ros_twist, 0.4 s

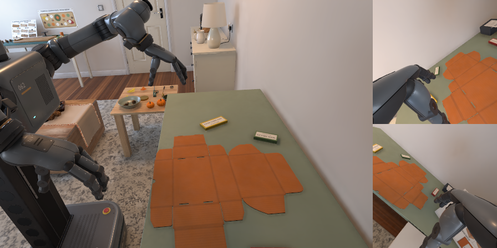R 412 -460 1075, 0 0 -100, 100 0 0, 96, tips 17 -13 122, 29 106 123, 6 107 125, -18 107 121. L 607 -29 1110, 0 0 -100, -100 0 0, 96, tips 17 13 122, 29 -106 123, 6 -107 125, -18 -107 121. Base. Camera 637 -797 1406, 3 85 -53, 100 -7 -6

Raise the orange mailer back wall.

right_twist: {linear: {x: 0.001, y: -0.001, z: -0.001}, angular: {x: 0.00, y: 0.00, z: 0.00}}
right_gripper: {position: 0.096}
right_thumb: {thumb_x: 0.000, thumb_y: 0.000, thumb_z: 0.000}
right_index: {index_x: 0.000, index_y: 0.000, index_z: 0.000}
right_middle: {middle_x: 0.000, middle_y: 0.000, middle_z: 0.000}
right_ring: {ring_x: 0.000, ring_y: 0.000, ring_z: 0.000}
left_twist: {linear: {x: 0.001, y: -0.001, z: 0.000}, angular: {x: 0.00, y: 0.00, z: 0.00}}
left_gripper: {position: 0.096}
left_thumb: {thumb_x: 0.000, thumb_y: 0.000, thumb_z: 0.000}
left_index: {index_x: 0.000, index_y: 0.000, index_z: 0.000}
left_middle: {middle_x: 0.000, middle_y: 0.000, middle_z: 0.000}
left_ring: {ring_x: 0.000, ring_y: 0.000, ring_z: 0.000}
cmd_vel: {linear: {x: 0.146, y: -0.010}, angular: {z: -0.339}}
